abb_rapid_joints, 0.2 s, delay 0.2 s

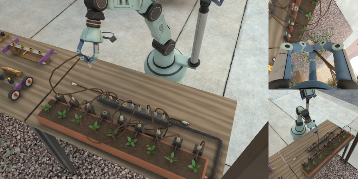R joints 25 9 48 21 80 -20, 555 -145 1260, 56 5 -82, 83 -3 56, 3, tips 0 -9 130, 9 3 133, -10 3 133. Torso joints 123. Base. Camera 1097 352 1908, -57 -30 -77, -43 90 -3
MoveAbsJ [25.0,9.4,48.1,20.7,80.5,-20.3], vmax, fine, tool0;
g_MoveTo 3.0;
Set_thumb [0.0,-8.7,129.9];
Set_index [8.9,2.6,133.5];
Set_middle [-10.1,3.3,132.9];
Set_torso [122.9];
Set_base [0.0,0.0,0.0];

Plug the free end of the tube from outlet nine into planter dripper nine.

MoveAbsJ [23.2,12.7,60.5,25.5,74.2,-30.9], vmax, fine, tool0;
g_MoveTo 0.0;
Set_thumb [0.0,-7.9,129.4];
Set_index [-0.3,-0.2,126.8];
Set_middle [-1.0,0.2,126.8];
Set_base [0.0,0.1,0.0];
